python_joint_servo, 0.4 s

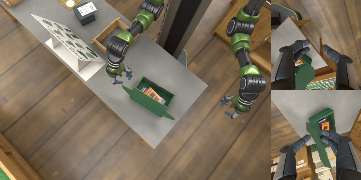R joints 24 3 109 3 -80 -151, 501 -343 241, 7 37 -93, -70 68 22, 29, tips 0 -24 145, 12 23 146, -12 23 147. L joints -2 12 98 -9 -74 -162, 589 213 236, -4 -6 -100, 96 26 -5, 32, tips 0 26 145, 12 -24 147, -12 -24 147. Torso joints 801. Base. Camera 831 -288 1167, -29 1 -96, -12 99 5
right.servo_j([0.413, 0.048, 1.910, 0.057, -1.403, -2.629])
right.gripper.move(0.029)
right.move_thumb(0.000, -0.024, 0.145)
right.move_index(0.012, 0.023, 0.146)
right.move_middle(-0.012, 0.023, 0.147)
left.servo_j([-0.031, 0.203, 1.711, -0.152, -1.284, -2.831])
left.gripper.move(0.032)
left.move_thumb(0.000, 0.026, 0.145)
left.move_index(0.012, -0.024, 0.147)
left.move_middle(-0.012, -0.024, 0.147)
torso.move(0.801)
base.move(0.000, 0.000, 0.000)

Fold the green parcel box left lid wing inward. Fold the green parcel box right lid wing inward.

right.servo_j([0.403, 0.106, 1.819, 0.051, -1.366, -2.620])
right.gripper.move(0.030)
right.move_index(0.012, 0.023, 0.147)
left.servo_j([-0.213, 0.405, 1.426, -0.019, -1.271, -2.781])
left.gripper.move(0.027)
left.move_thumb(0.000, 0.024, 0.145)
left.move_index(0.012, -0.023, 0.146)
left.move_middle(-0.012, -0.023, 0.146)
